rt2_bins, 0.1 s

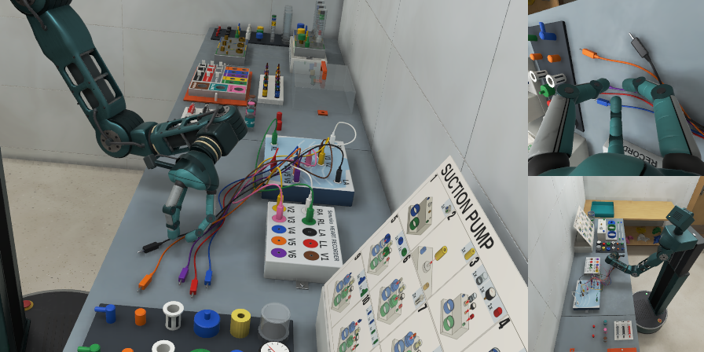R 340 -360 60, -27 -41 -87, 65 59 -48, 23, tips 0 -20 153, 17 10 152, -17 10 152. Base. Camera 242 -1289 705, 23 85 -48, 97 -22 9

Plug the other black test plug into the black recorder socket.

0 117 134 126 129 136 131 215 128 128 128 128 128 128 128 128 128 128 128 128
